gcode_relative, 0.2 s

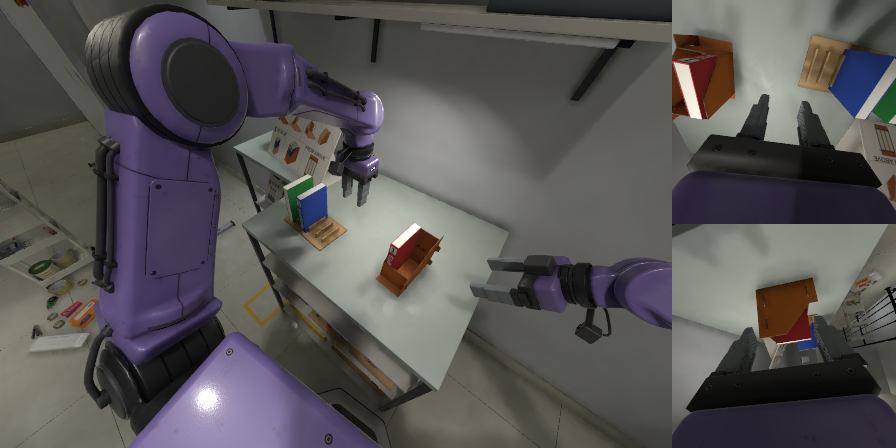R 494 -102 972, 17 69 -71, -97 24 1, 80. L 540 247 1006, -1 -1 -100, 23 97 -1, 41. Base. Camera 118 42 1396, 58 36 -73, 53 -85 0

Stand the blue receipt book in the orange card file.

T2 G91 G1 X1.0 Y55.9 Z-0.4 A-0.1 B-0.4 C0.0 S45.4
